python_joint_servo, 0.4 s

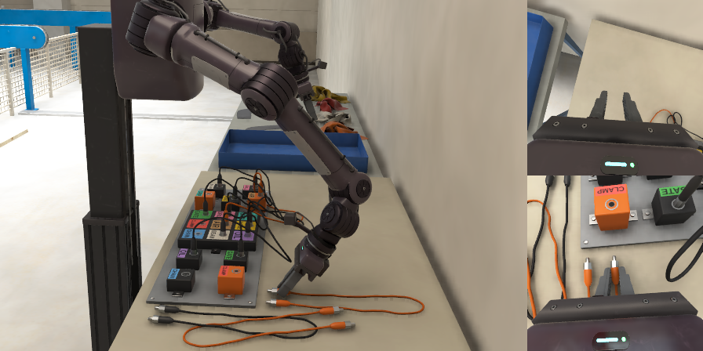R joints 70 25 -131 52 -69 31 118, 372 -311 9, -56 0 -83, 0 100 0, 14. L joints 113 93 -122 117 -62 -17 -60, 440 424 251, 37 6 -93, 17 -98 0, 28. Torso joints 927. Base. Camera 385 -1541 670, -5 95 -31, 100 6 2
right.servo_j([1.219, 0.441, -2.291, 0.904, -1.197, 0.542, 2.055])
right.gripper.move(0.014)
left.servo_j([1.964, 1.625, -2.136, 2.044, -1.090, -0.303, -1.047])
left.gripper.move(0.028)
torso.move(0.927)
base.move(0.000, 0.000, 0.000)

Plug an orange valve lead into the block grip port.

right.servo_j([1.299, 0.521, -2.250, 1.055, -1.248, 0.488, 2.087])
right.gripper.move(0.000)
left.servo_j([1.964, 1.626, -2.136, 2.045, -1.091, -0.303, -1.047])
